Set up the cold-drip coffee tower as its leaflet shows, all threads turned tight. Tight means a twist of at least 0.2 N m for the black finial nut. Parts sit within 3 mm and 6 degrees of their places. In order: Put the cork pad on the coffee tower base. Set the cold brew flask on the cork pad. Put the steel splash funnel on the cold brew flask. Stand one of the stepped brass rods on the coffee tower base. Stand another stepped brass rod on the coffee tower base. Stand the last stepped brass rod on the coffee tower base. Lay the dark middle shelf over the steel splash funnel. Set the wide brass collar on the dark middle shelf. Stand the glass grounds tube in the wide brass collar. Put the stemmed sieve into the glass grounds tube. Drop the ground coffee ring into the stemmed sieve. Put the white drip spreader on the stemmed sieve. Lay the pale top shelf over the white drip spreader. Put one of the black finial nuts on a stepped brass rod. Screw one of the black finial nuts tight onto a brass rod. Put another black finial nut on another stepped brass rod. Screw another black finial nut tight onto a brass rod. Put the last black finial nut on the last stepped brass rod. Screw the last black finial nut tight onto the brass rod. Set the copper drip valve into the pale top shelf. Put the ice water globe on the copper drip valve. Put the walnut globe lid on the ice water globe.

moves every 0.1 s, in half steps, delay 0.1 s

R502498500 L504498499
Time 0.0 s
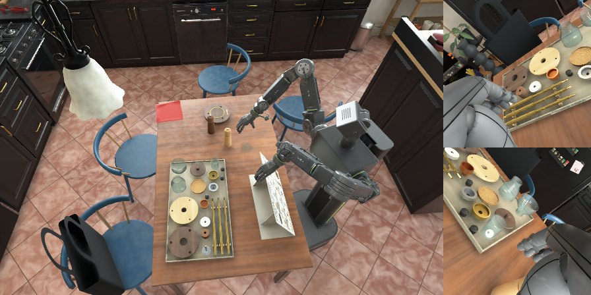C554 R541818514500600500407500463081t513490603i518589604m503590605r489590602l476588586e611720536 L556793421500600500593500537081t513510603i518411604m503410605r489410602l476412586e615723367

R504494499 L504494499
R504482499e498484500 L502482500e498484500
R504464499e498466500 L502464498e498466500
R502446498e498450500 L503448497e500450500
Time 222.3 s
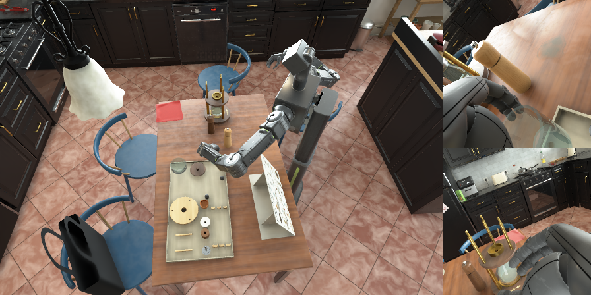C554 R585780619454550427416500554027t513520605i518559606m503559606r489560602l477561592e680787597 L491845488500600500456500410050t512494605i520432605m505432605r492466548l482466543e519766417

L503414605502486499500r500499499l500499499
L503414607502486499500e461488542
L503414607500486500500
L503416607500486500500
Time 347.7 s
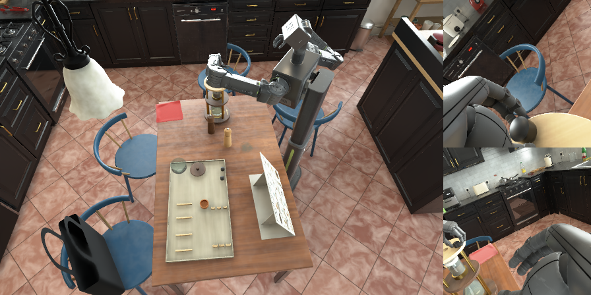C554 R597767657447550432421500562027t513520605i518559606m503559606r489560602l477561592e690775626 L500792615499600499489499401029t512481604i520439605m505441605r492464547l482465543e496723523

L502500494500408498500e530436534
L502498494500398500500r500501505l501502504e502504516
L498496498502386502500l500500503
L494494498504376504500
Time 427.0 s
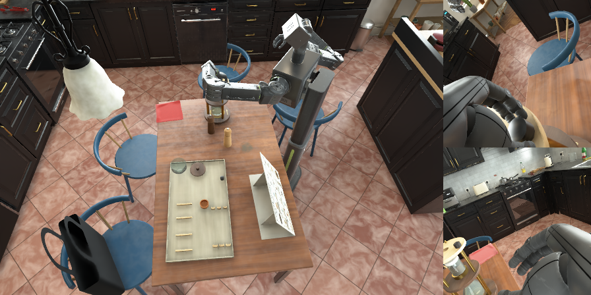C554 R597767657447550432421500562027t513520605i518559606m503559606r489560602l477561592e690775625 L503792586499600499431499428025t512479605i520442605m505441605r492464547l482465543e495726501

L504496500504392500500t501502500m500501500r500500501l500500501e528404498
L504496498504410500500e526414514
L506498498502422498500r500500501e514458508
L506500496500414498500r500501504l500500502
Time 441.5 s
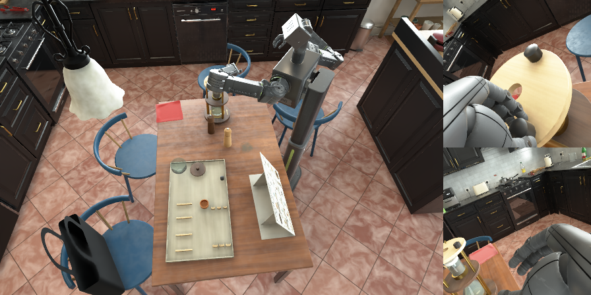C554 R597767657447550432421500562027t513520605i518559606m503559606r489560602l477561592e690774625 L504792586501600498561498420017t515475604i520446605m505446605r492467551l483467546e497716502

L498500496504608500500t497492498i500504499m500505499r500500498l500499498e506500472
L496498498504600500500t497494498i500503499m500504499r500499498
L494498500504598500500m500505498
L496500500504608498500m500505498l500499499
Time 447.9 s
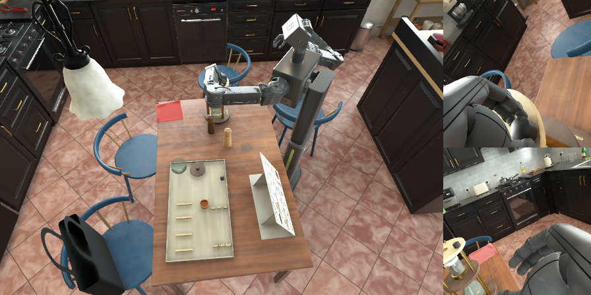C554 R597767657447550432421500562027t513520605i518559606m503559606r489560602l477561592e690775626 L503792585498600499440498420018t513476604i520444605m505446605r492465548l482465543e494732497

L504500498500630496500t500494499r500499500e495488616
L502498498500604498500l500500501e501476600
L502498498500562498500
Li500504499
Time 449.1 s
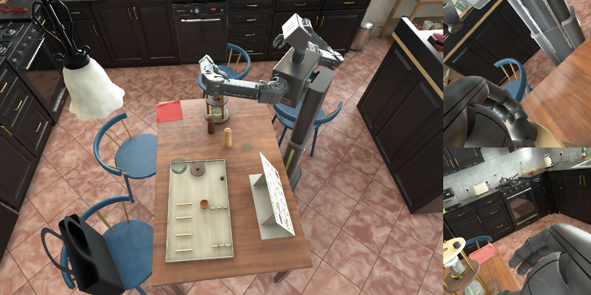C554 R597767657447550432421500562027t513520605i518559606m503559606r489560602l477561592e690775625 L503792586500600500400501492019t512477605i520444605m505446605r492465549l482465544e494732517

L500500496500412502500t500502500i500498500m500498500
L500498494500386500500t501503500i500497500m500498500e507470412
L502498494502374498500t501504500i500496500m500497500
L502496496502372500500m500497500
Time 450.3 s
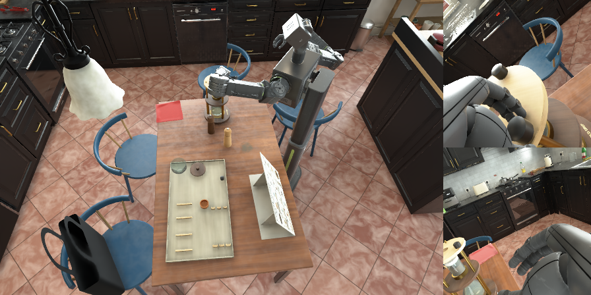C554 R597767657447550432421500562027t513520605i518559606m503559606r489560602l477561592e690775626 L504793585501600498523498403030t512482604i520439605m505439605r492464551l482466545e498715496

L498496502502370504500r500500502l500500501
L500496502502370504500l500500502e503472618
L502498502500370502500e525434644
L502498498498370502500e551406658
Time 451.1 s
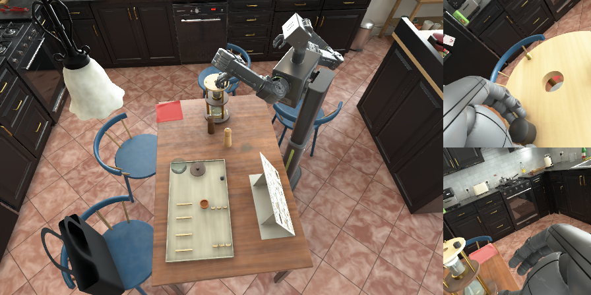C554 R598767657447550432421500562027t513520605i518559606m503559606r489560602l477561592e690774625 L503793586501600500598499521030t512482604i520439605m505440605r491465554l482467549e506703534

hold
L500498496498486500500
Ll500501501
hold
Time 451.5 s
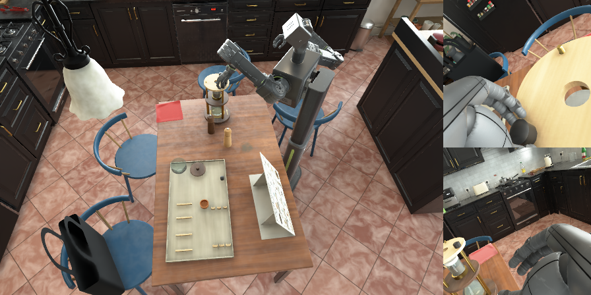C554 R597767657447550432421500562027t513520605i518559606m503559606r489560602l477561592e690774625 L503792586500600500584500555030t512482604i520439605m505440605r491466555l482467550e512700542

Lt500497500i500503500m500503500
Lt500495500i500505500m500505500
L502500496500504500500
L502500496502508500500t500496500i500504500m500504500
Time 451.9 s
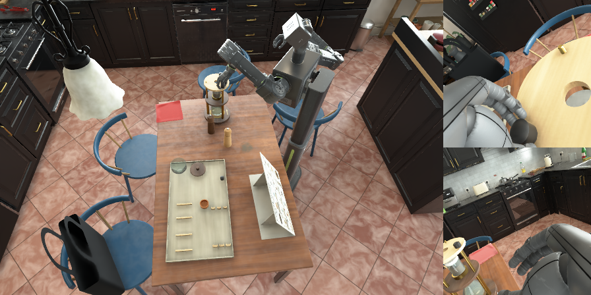C554 R598767657446550432421500562027t513520605i518559606m503559606r489560602l477561592e690774625 L503792586500600499583501555026t512480604i520442605m505442605r491466555l482468550e512700543

L500498496502522500500t501491498i499504499m500503499r500500499l501500499
L500498496500556500500t502480493i499508497m500508496r500500498l501500498e500482476
L500500496500592500500e488484450
L502498496500614498500r500500497l501500498e471494422
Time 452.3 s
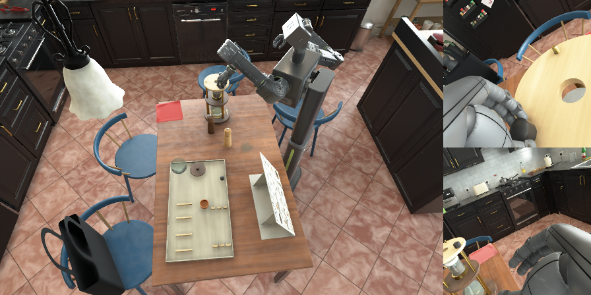C554 R597767657447550432421500562027t513520605i518559606m503559606r489560602l477561592e690774625 L503792586500600500590500543019t514477604i520445605m505445605r491466554l482468550e512699541

L502498496500624498500t500482494i499509498m500508497l501500498e453516392
L502498496500628498500t500479492i498511497m500511496r500500498e437552364
L502498496502628500500r500500498l500500498e433584342
L502498496504628500500t500477491i498513496m499512495r500500498l500500498e443606334
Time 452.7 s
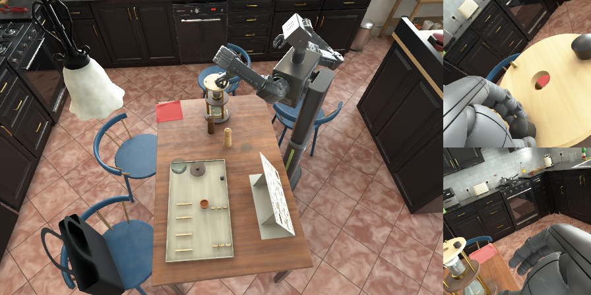C554 R597767657447550432421500562027t513520605i518559606m503559606r489560602l477561592e690775625 L503792586501600499596499474018t514475604i520445605m505445604r492466552l483468547e505701525

L500498496504626500500t499479493i499512497m499511496r500500498e463608346
L500498494502626500500t499481493i499511497m499510496r500500498l500499498e485586376
L500498494502626500500t499483494i499509497m500509497r500499498e499548416
L500498496504618500500t499486496i499507498m500507498
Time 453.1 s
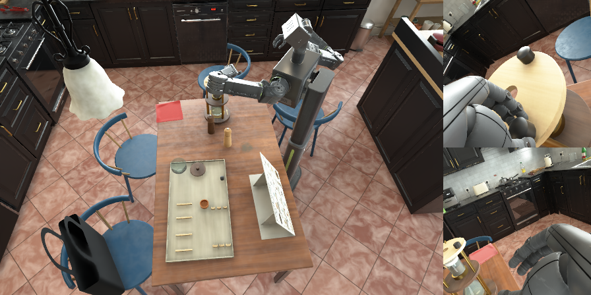C554 R597767657446550432421500562027t513520605i518559606m503559606r489560602l477561592e690774625 L504792586500600498552498414017t513475604i520446605m505445605r492467550l482467545e497717500

L496498498504606500500t499489497i499506498m501506498l500499499e500516478
L494498500504602500500t499491498i499505499m501505499r500499499
L496498500504606498500t499492498
L500498498504614496500i500504499l500499499
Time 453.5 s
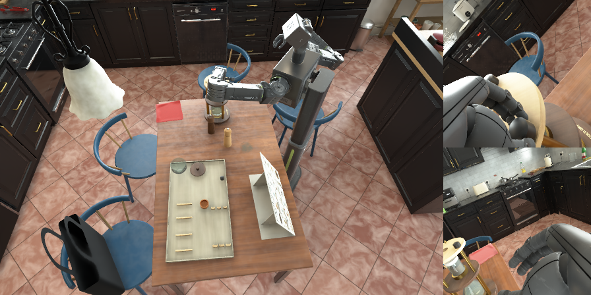C554 R598767657446550432421500562027t513520605i518559606m503559606r489560602l477561592e690774625 L503792585498600498487498401018t513476604i520446605m505445605r492466548l482466544e497721494

L502498498502620496500t498492498r500499499e482562550
L502498498502626496500t498493498
L502498498502628496500i499504499m500504498e489528588
L502498498502612496500
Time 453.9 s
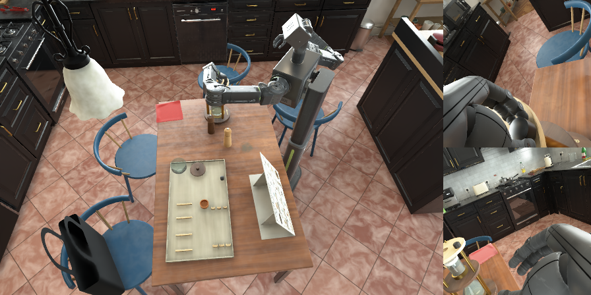C554 R597767657447550432421500562027t513520605i518559606m503559606r489560602l477561592e690774625 L503792585499600499426499432019t513477604i520445605m505445605r492464547l482465543e494732501

L502496498500572498500t497492498m500505498e498498562
L502498498500534500500t496491498i499505499
Lt498493498m500503499
L502498494500502500500t499491497
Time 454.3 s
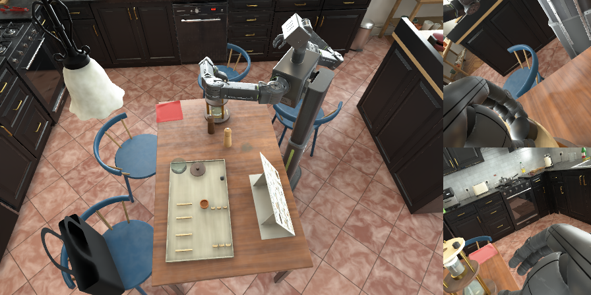C554 R597767658447550432421500562027t513520605i518559606m503559606r489560602l477561592e690775625 L503792586500600500403500476018t513476604i520444605m505446604r492464547l482465543e493733512

Li500506498
Lt499490497i500507498m500503499
hold
L502498496500496500500t499494499i499504499m500502499
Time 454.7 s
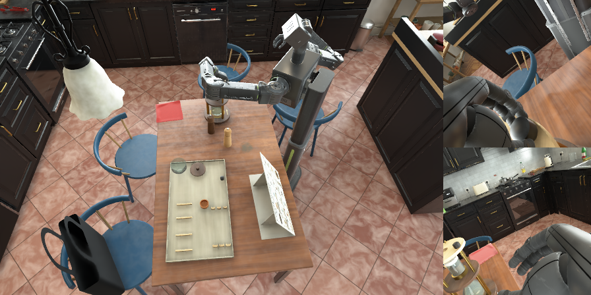C554 R597767657447550432421500562027t513520605i518559606m503559606r489560602l477561592e690775625 L503792586500600500403500477018t513476604i520445605m505446605r492464547l482465543e493733512

L502498494500480500500t500499500i499501500m500501500
L502498494500456500500t500501500i500499500m500499500
L502498494500420500500t500501500i500498500m500498500e504488438
L502498494500392500500t501502500i500497500m500497500
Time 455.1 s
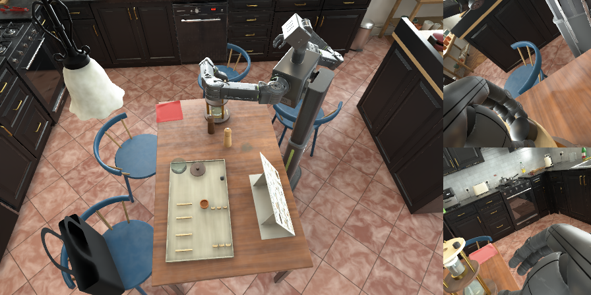C554 R597767657447550432421500562027t513520605i518559606m503559606r489560602l477561592e690775625 L503792586500600500406500467020t512478604i520444605m505446605r492464547l482465543e493733510

L502498494502376500500t501502500i500497500m500498500e515456416
L502498496502376500500t501503500i500497500m500498500
L504496500504386500500t500502500m500499499
L504496502504398500500
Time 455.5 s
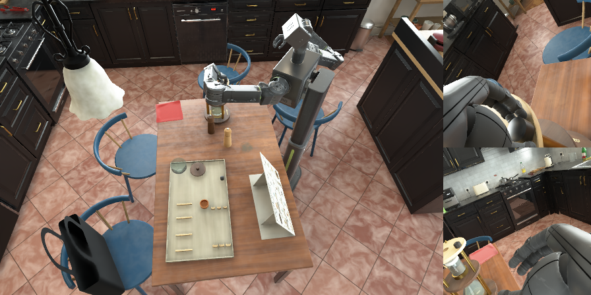C554 R597767657447550432421500562027t513520605i518559606m503559606r489560602l477561592e690775625 L503793585499600499447498415027t513480604i520441605m505441605r492464547l482465543e495727497

L506496500502406500500e512454494
L506498500502408498500m500499500r500500501l500501502e502502490
L504498500502406500500m500499501r500501503l500501503e492540490
L500496500504394502500t500501500
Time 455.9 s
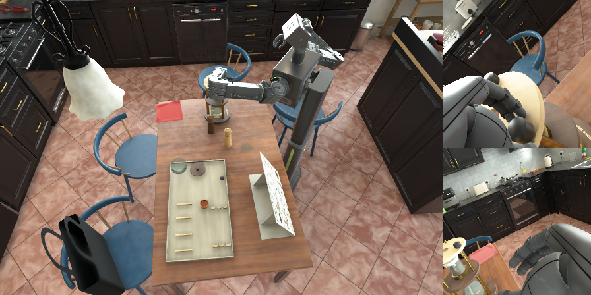C554 R597767657447550432421500562027t513520605i518559606m503559606r489560602l477561592e690774625 L504793585500600498504498400028t513481604i520440605m505441604r492464547l482465543e497718495

L496496500502382502500
L498496502502374502500r500500502l500500501e486504578
L500496504502372502500r500500503l500500501e497466614
L500496502502400504500l500500501e505452604
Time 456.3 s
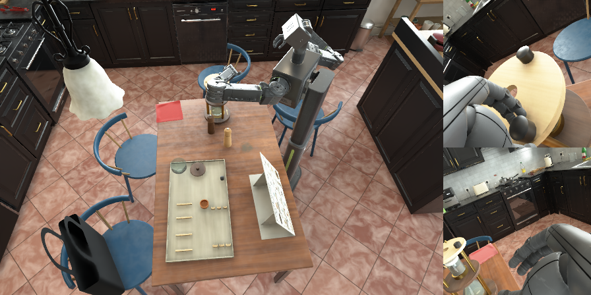C554 R597767657447550432421500562027t513520605i518559606m503559606r489560602l477561592e690775626 L504792585501600499565498424029t513482604i520440605m505440605r492465550l481466546e495724500

L500498500500442504500m500499500r500500503l500500501
L500498496l500500501
Lr500501503l501501503
hold
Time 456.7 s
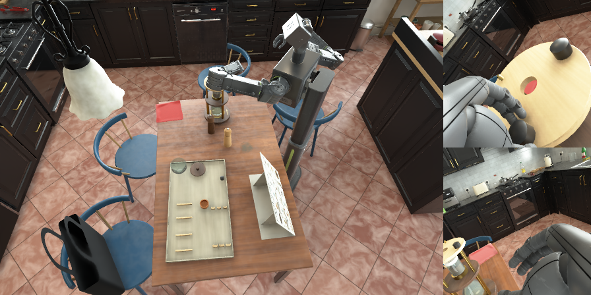C554 R598767658446550432421500562027t513520605i518559606m503559606r489560602l477561592e690775625 L504792586500600500591500459030t513482604i520440605m505439605r492465554l481466547e496718512

hold
hold
L502500500l500500501
hold
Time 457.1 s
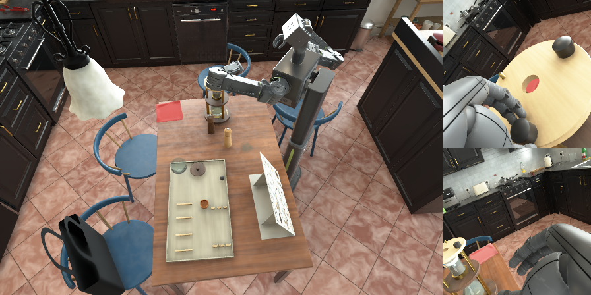C554 R597767657447550432421500562027t513520605i518559606m503559606r489560602l477561592e690775625 L503792586500600500592500460030t513482604i520440605m505439605r492466556l482467549e496718513

L502500498
hold
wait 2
L500498498500514500500
L498498498500528500500
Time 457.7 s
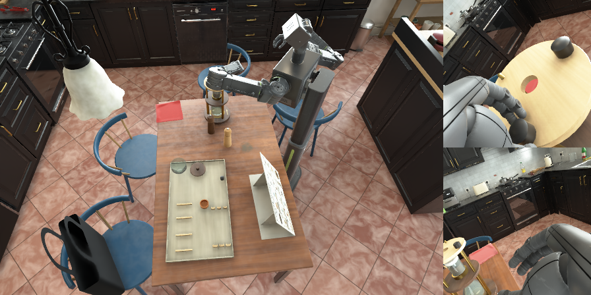C554 R597767657447550432421500562027t513520605i518559606m503559606r489560602l477561592e690775625 L504792586500600500592500460030t513482604i520440605m505439605r492466556l482467550e496718513

L498498496500526500500
hold
hold
hold
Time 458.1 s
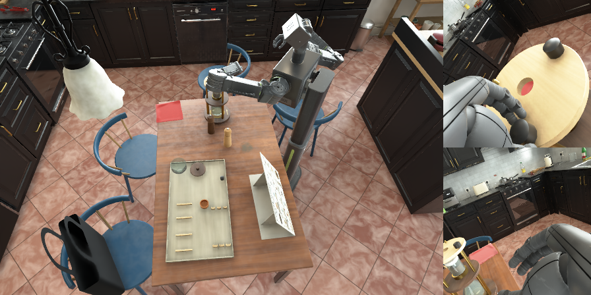C554 R597767657447550432421500562027t513520605i518559606m503559606r489560602l477561592e690775625 L503792586500600499586500448030t513482604i520440605m505439605r492466556l482467550e496718510

hold
Lt500495500i500505500m500506500
Lt500490500m500510500
Lt500496500i500505500m500505500
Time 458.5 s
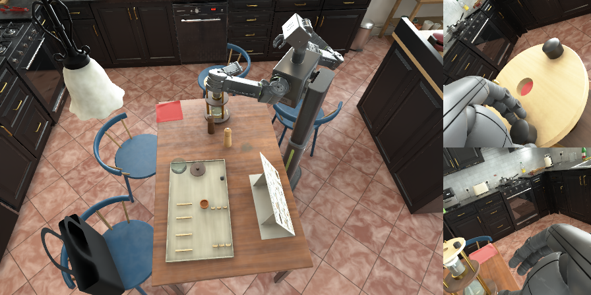C554 R597767657447550432421500562027t513520605i518559606m503559606r489560602l477561592e690775625 L503792586500600499585500448028t513481604i520441605m505440605r492466556l482467550e496718509

Lt500502500i500505500m500505500
Lt500496499i500502500m500503499
Lt501485496i499505498m500507497r500500498l500500498
Lt502475492i499508497m499510495
Lt503474491i498510497m499511495r500500497l501500498
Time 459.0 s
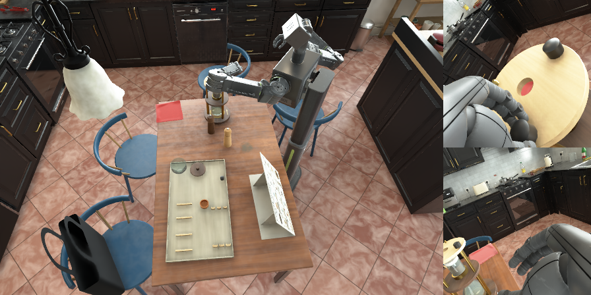C554 R597767657447550432421500562027t513520605i518559606m503559606r489560602l477561592e690774625 L503792586500600499585500448019t513478604i520446605m505446605r492466555l482467549e496718509

L500498498500508500500t502479493i499509497m499510496l501500498
L500498498500522500500t502483495i499507498m500508497r500500498e502496482
L500500498502536500500r500500498l500500498
L502500498502542500500t501483495r500500498l500500498
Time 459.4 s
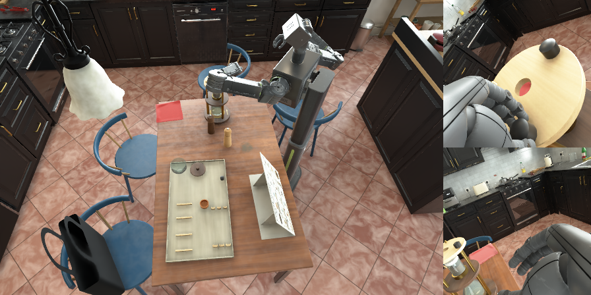C554 R597767657447550432421500562027t513520605i518559606m503559606r489560602l477561592e690775625 L503792586500600499581500442018t513477604i520446605m504447605r492466552l483467547e496718508

L502500496500544500500r500500498
L502498498500544500500e504496468
L500498498500536500500t497481493i498508497m500508496r500500498l500500498
L500498498502522500500t496479493i498510497m500510496
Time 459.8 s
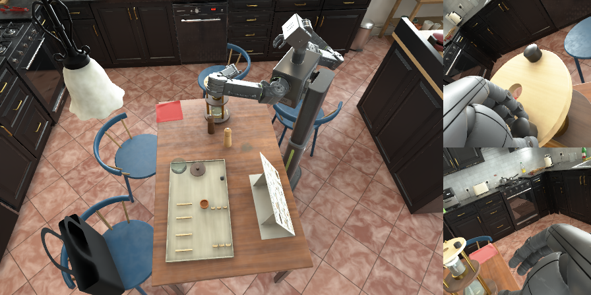C554 R597767657447550432421500562027t513520605i518559606m503559606r489560602l477561592e690775626 L503792586500600499564500423017t517476604i520446605m504447605r492467550l482467545e496718502

L502498498502510500500t496477491i498511496m500511495r500499498l500499498
Lt495477491
hold
Li499510497r499499499l500499499
Lt497489497i500505499m501506498
Lt501500500i500499500m500501500r500501500l500501500
L500500498500496500500t500501500m500499500r501501501l500501501
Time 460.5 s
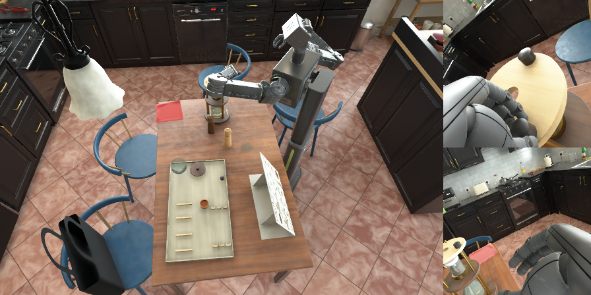C554 R597767657447550432421500562027t513520605i518559606m503559606r489560602l477561592e690774625 L503792586500600500558500419017t516476604i520446605m504447605r492465547l482465543e496718500

L500500498500492500500t500501500i499498500m500498500
L500500498500484500500t499501500i500498500m500498500
L502500498500472500500t499502500i500497500m500497500
L500500498500456500500t498504500i500496500m500495500r499500503l500500501e496498534
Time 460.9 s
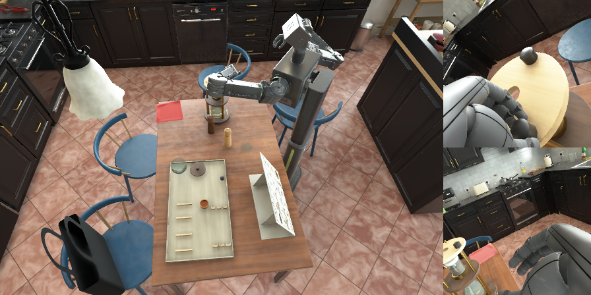C554 R597767657447550432421500562027t513520605i518559606m503559606r489560602l477561592e690774625 L503792586500600500562500421021t517478605i519444605m504445605r493466548l482466544e496718501

L500500498500442500500t497504500
L500498500500432500500t497502500i500497500m501497500r499501503l500501504e500490566
L502498500498428500500r500499503e509470580
L502498498498440502500r500500503e514460574
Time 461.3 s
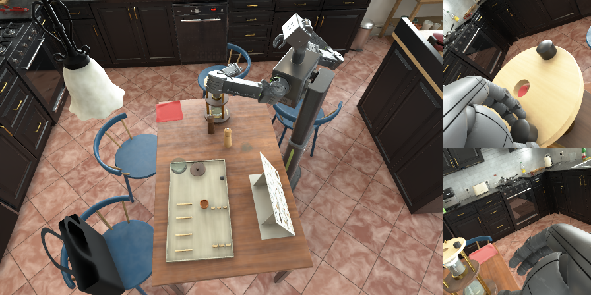C554 R597767657447550432421500562027t513520605i518559606m503559606r489560602l477561592e690774625 L503792586500600500583500444029t514482605i519440605m504440605r492467551l482466545e496718508

L502498498500464502500t499500500r500499503
L500498496500484502500r500500502l501500501
Ll501500501
Lr500500501l500500501
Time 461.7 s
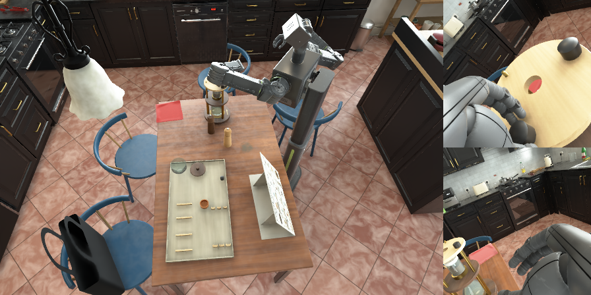C554 R598767657446550432421500562027t513520605i518559606m503559606r489560602l477561592e690775626 L503792587500600500595500468030t513482605i520439605m505440605r492466554l482467548e498713517

Ll500500502
hold
L502500498500498500500
L502500498500486500500e508486524
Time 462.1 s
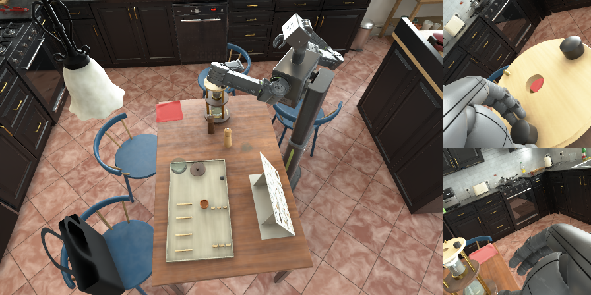C554 R597767657447550432421500562027t513520605i518559606m503559606r489560602l477561592e690775626 L503792586500600500595500469030t513482605i520439605m505440605r492466555l482467550e498713517

L502498498500472500500e514474538
L502498498500474500500
hold
hold
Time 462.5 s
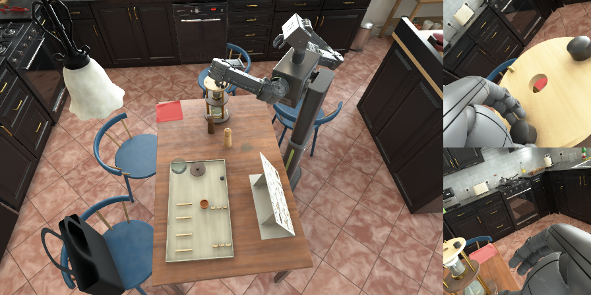C554 R597767657447550432421500562027t513520605i518559606m503559606r489560602l477561592e690775625 L503792586500600500598500480030t513482605i520439605m505440605r492466555l482467550e499710522

hold
hold
hold
hold
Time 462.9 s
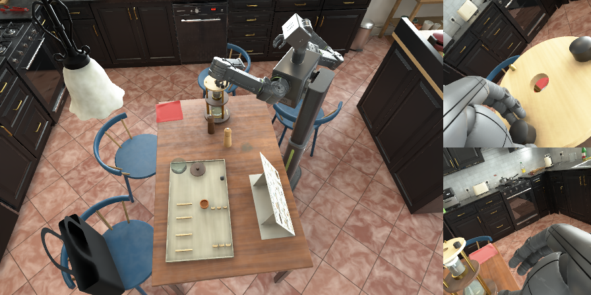C554 R597767657447550432421500562027t513520605i518559606m503559606r489560602l477561592e690775626 L503792586500600500598500482030t513482605i520439605m505440605r492466555l482467550e500710522

L500498496
hold
hold
hold
hold
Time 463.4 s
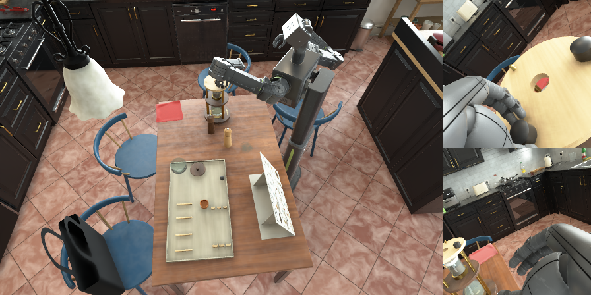C554 R597767657447550432421500562027t513520605i518559606m503559606r489560602l477561592e690775626 L503792586500600500598500482030t513482605i520439605m505440605r492466555l482467550e500710522

Lt500496500i500502500m500503500
Lt500494500i500507500m500505500
Li500510500m500505500
Lt500499500i500504500m500506500
Lt500501500i500504500m500505500
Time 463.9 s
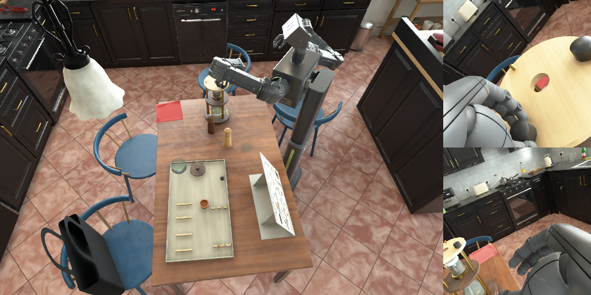C554 R598767657446550432421500562027t513520605i518559606m503559606r489560602l477561592e690775626 L503792586500600500598500482021t513479605i520446605m505444605r492466555l482467550e500710522

Lt500491498i500502499m500503499r500500499l500500499
Lt501483495i499505498m500505497r500500497l500500498
Lt501480494i499506498m500505497l501500498
L500500498500502500500m500506497l501500498
L500498498500514500500i499508498m500508497r500500498l501499498e504486496
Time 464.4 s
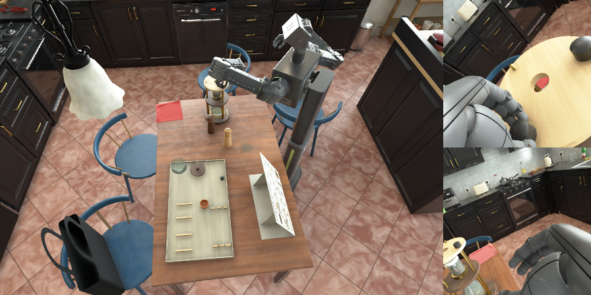C554 R597767657447550432421500562027t513520605i518559606m503559606r489560602l477561592e690775626 L503792586500600500598500482018t513477604i520447605m505446605r492466553l482467549e500710522

L500498496500526500500r500500498
L500498496500534500500r500500498l500500498
L500500496500538500500e500494470
L502498498502540500500t499480494i499509497r500500498l500500498
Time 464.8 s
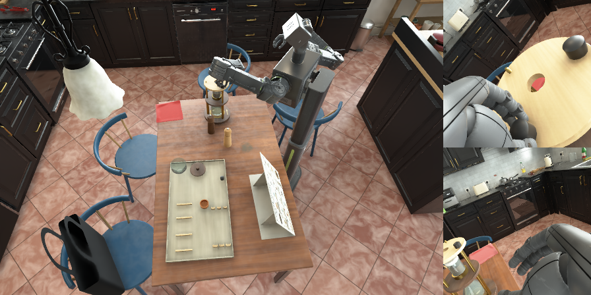C554 R597767657447550432421500562027t513520605i518559606m503559606r489560602l477561592e690774625 L503792586500600499595500470018t515477604i520447605m505447605r492466551l483466546e500708520

L502498498502538500500t498478492i499510496m499508496r500500498e494508462
L502498498500528500500t497476491i499511496m499509496r500500498l500499498
L500498498500514500500m500509496r500499498
Lt496477491
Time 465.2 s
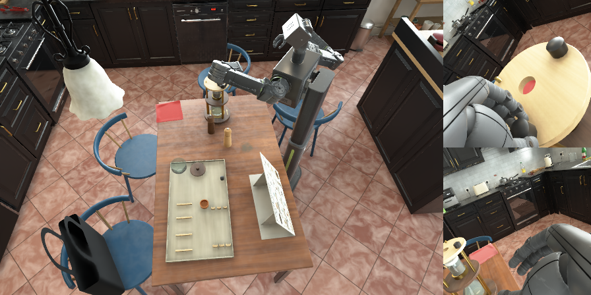C554 R597767657447550432421500562027t513520605i518559606m503559606r489560602l477561592e690774625 L503792586500600500587500450017t517476604i520447605m504447605r492466549l482466544e499709514

Ll500499499
hold
L502500498500502500500t495477491r499499499
L502500498500512500500e492516478
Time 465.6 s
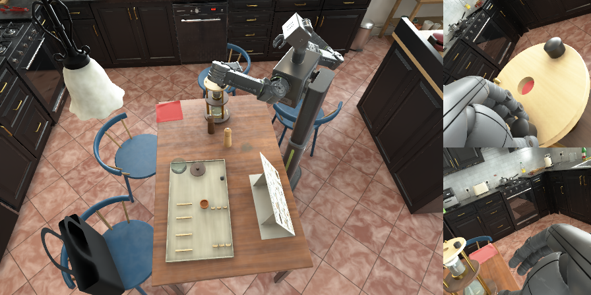C554 R597767657447550432421500562027t513520605i518559606m503559606r489560602l477561592e690774625 L503792586500600500586500449017t517476604i520447605m505447605r492465548l482465543e499709514

L502498498500522500500e490528466
L500498498502520500500t494477491r500499500
hold
hold
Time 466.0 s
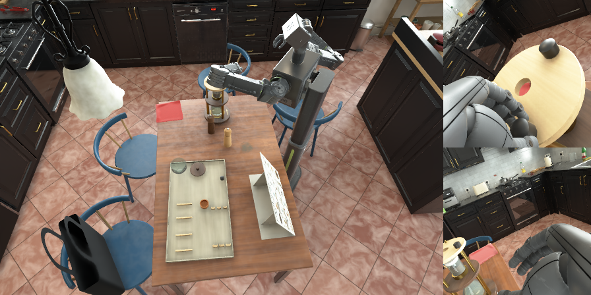C554 R597767657447550432421500562027t513520605i518559606m503559606r489560602l477561592e690775626 L503792586500600499581500442017t517476604i520447605m505447605r491464547l482465543e498713510

L502498498500502500500
Lt492477491
L502498498500504500500
L502498498500512500500e496512486
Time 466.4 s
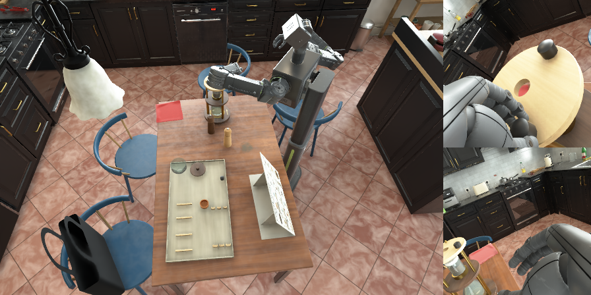C554 R597767657447550432421500562027t513520605i518559606m503559606r489560602l477561592e690775626 L503792586500600500581500441017t516476604i520447605m505447605r492464547l482465543e497713509

L502498498500520500500e494522476
hold
hold
hold
